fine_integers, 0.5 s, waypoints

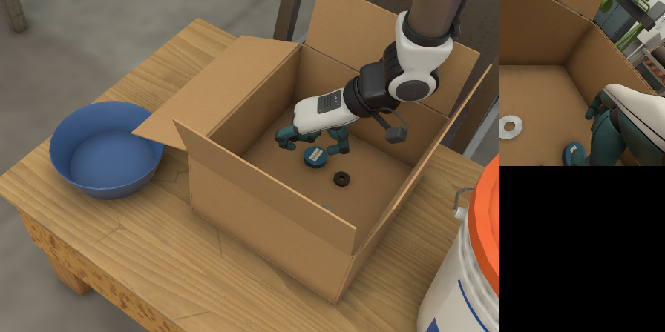R 676 49 423, -7 -4 -100, 51 -86 0, 33, tips 15 14 109, 15 80 110, 6 44 74, -10 40 66. Camera 1256 289 1197, -51 -32 -80, -58 81 5
67553,4875,42276,30063,8291,-1280,3295,1530,1379,10861,1534,7980,10978,589,4369,7425,-1042,3997,6613

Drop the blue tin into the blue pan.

65076,4947,39089,30759,5541,-1297,3319,1532,1363,10858,1513,7993,10978,591,4368,7415,-1044,3997,6602
